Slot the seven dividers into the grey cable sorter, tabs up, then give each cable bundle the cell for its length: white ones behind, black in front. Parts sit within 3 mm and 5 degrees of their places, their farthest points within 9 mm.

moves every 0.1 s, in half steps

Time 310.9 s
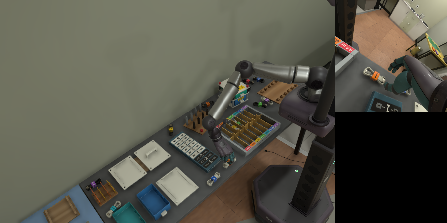C541 R541802483500600500563500422037t515521624i524573626m506573625r490540566l478539560e576709557

hold
R503500499
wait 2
R503514499500502500500
R502530501500504500500
R502550501502506501500
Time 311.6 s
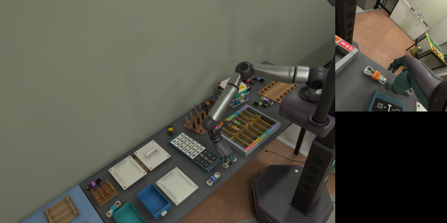C541 R541806483500600500562500422037t515521624i524573626m506573625r490540566l478539560e576710557

R500558500
R500554500
R503546499
hold
R504514500
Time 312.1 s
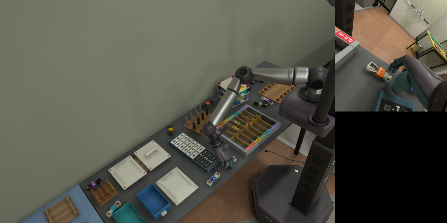C541 R541815483500600501561501421037t515521624i524573626m506573625r490540566l478539560e575717555

hold
hold
hold
Rt500507500i500494500m500495500
Rt500512500i500488500m500488500
Rt500503500i500497500m500497500
